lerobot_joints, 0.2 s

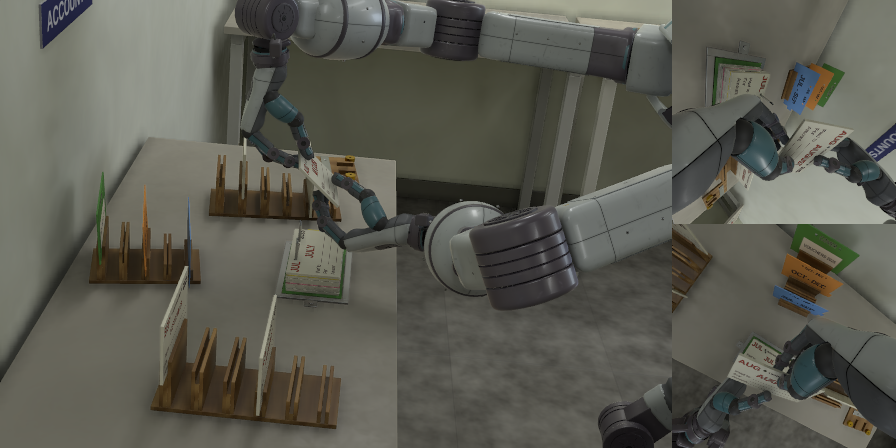R joints 118 22 -79 68 90 -104 46, 796 -54 225, -70 0 -71, 71 0 -70, 0, tips 19 47 152, 36 63 154, 7 67 154. L joints 110 35 -114 119 -27 -63 -92, 736 -53 165, 66 -59 47, -61 -4 79, 22, tips 21 -37 153, 29 -79 154, 6 -79 155. Torso joints 405. Base. Camera 710 1671 907, 1 -91 -42, -100 -5 8
{"right_j1.pos": 117.8, "right_j2.pos": 22.1, "right_j3.pos": -78.7, "right_j4.pos": 67.5, "right_j5.pos": 89.9, "right_j6.pos": -104.4, "right_j7.pos": 45.8, "right_grip.pos": 0, "right_thumb_x.pos": 18.9, "right_thumb_y.pos": 46.9, "right_thumb_z.pos": 152.1, "right_index_x.pos": 35.9, "right_index_y.pos": 63.2, "right_index_z.pos": 153.6, "right_middle_x.pos": 6.5, "right_middle_y.pos": 67.1, "right_middle_z.pos": 154.3, "left_j1.pos": 109.7, "left_j2.pos": 35.3, "left_j3.pos": -114.4, "left_j4.pos": 119.2, "left_j5.pos": -27.4, "left_j6.pos": -63.2, "left_j7.pos": -91.9, "left_grip.pos": 19, "left_thumb_x.pos": 21.3, "left_thumb_y.pos": -36.7, "left_thumb_z.pos": 153.0, "left_index_x.pos": 29.3, "left_index_y.pos": -79.4, "left_index_z.pos": 154.2, "left_middle_x.pos": 5.8, "left_middle_y.pos": -79.0, "left_middle_z.pos": 154.9, "t1.pos": 405.4, "forward.pos": 0.0, "left.pos": 0.0, "turn_left.pos": 0.0}

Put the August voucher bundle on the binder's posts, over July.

{"right_j1.pos": 117.8, "right_j2.pos": 22.1, "right_j3.pos": -78.7, "right_j4.pos": 67.6, "right_j5.pos": 89.8, "right_j6.pos": -104.3, "right_j7.pos": 45.9, "right_grip.pos": 0, "right_thumb_x.pos": 22.2, "right_thumb_y.pos": 80.9, "right_thumb_z.pos": 136.7, "right_index_x.pos": 29.9, "right_index_y.pos": 49.0, "right_index_z.pos": 147.0, "right_middle_x.pos": 6.8, "right_middle_y.pos": 49.6, "right_middle_z.pos": 144.6, "left_j1.pos": 110.3, "left_j2.pos": 35.3, "left_j3.pos": -114.2, "left_j4.pos": 119.0, "left_j5.pos": -26.5, "left_j6.pos": -62.6, "left_j7.pos": -92.0, "left_grip.pos": 19, "left_thumb_x.pos": 21.3, "left_thumb_y.pos": -36.8, "left_thumb_z.pos": 153.0, "left_index_x.pos": 29.3, "left_index_y.pos": -79.2, "left_index_z.pos": 154.1, "left_middle_x.pos": 5.8, "left_middle_y.pos": -79.1, "left_middle_z.pos": 154.9, "t1.pos": 405.9, "forward.pos": 0.1, "left.pos": 0.0, "turn_left.pos": 0.0}
